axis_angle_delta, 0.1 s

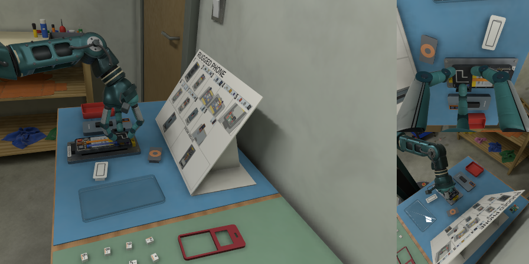R 509 -39 72, 0 0 -100, -65 76 0, 37, tips 0 -25 153, 24 14 153, -24 14 153. Base. Camera 178 -693 498, 61 62 -49, 75 -66 9

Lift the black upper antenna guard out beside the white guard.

position: -1.7 -3.5 0.0; rotation: 0.78 -0.54 -0.32 0.1; gripper: 2.2; thumb: 0.0 0.8 -0.3; index: -1.1 -0.6 -0.4; middle: 1.1 -0.6 -0.5
